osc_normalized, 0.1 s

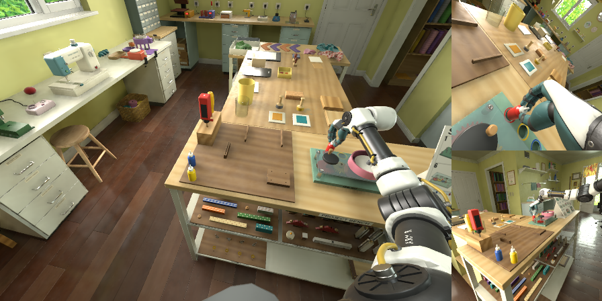R 468 -694 88, 3 -7 -100, 95 -30 5, 10, tips 15 32 124, 23 58 125, 6 55 125, -10 43 56, -22 42 51. Base. Head -23 42. Camera 74 -39 617, 67 -28 -69, -39 -92 0

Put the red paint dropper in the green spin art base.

[0.003, -0.001, -0.020, 0.000, 0.000, 0.000, 1.00, 0.000, 0.000, 0.000, 0.000, 0.000, 0.000, 0.000, 0.000, 0.000, 0.000, 0.000, 0.000, 0.000, 0.000, 0.000, 0.000, 0.000, 0.000, 0.000, 0.000]
